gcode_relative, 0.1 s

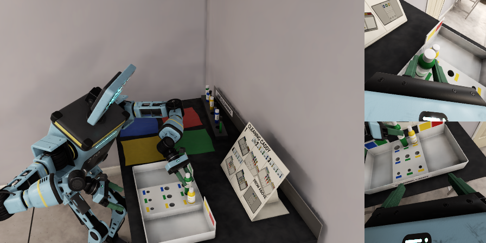R 468 -272 153, 61 48 -64, 62 -78 0, 110. L 659 2 113, 76 -31 -57, -38 -92 -1, 35. Base. Camera 1242 -1085 1216, -42 74 -53, 88 48 -2

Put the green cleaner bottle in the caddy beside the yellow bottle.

T2 G91 G1 X0.1 Y0.1 Z-1.7 A0.0 B0.0 C0.0 S0.2
